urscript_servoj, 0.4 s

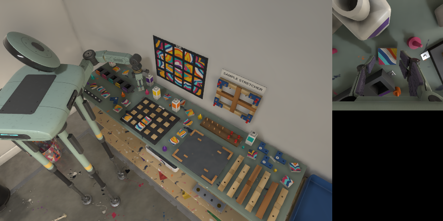R joints 2 100 83 104 79 94 -35, 512 -398 39, 0 0 -100, -95 -32 0, 62. Torso joints 607. Base. Camera -666 -728 1162, 63 7 -77, 7 -100 -4
servoj([0.0275, 1.7431, 1.4508, 1.8109, 1.3769, 1.6479, -0.6136])
rq_move(123)
set_torso([0.607])
set_base([0.000, 0.000, 0.0000])

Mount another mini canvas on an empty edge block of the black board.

servoj([0.0265, 1.7245, 1.4732, 1.8172, 1.3973, 1.6272, -0.6141])
